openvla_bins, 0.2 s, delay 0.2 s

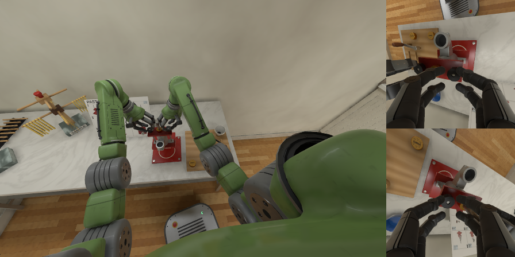R -135 -16 688, -32 58 75, -82 21 -52, 21, tips 18 -18 147, 18 19 147, -18 18 146, -18 -18 147. L -236 -8 683, 32 54 78, -94 24 23, 20, tips 19 18 147, 18 -18 146, -18 -19 147, -18 18 146. Base. Camera 845, 0 -59 -81

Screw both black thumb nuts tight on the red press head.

128 128 128 155 80 67 43 128 128 128 128 128 128 128 128 128 128 128 128 128 128 129 100 84 64 40 128 128 128 128 128 128 128 128 128 128 128 128 128 128 128
